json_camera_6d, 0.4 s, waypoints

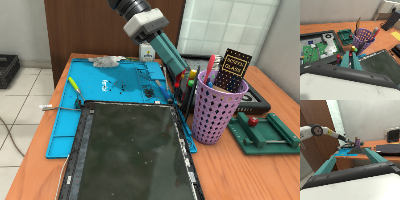R -547 -33 91, 82 -15 55, 55 50 -67, 110. L 68 -77 540, 62 78 8, -45 44 -78, 11. Camera 343, 12 -83 -54
{"right": {"position": [-0.547, -0.033, 0.091], "rotation": [0.176, -0.850, -0.496, 0.546, 0.503, -0.669], "gripper": 0.110}, "left": {"position": [0.068, -0.077, 0.540], "rotation": [0.643, -0.449, -0.621, -0.450, 0.435, -0.780], "gripper": 0.011}}

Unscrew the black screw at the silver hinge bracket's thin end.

{"right": {"position": [-0.547, -0.033, 0.091], "rotation": [0.175, -0.850, -0.496, 0.546, 0.503, -0.670], "gripper": 0.110}, "left": {"position": [0.067, -0.075, 0.542], "rotation": [0.624, -0.429, -0.653, -0.510, 0.410, -0.756], "gripper": 0.000}}
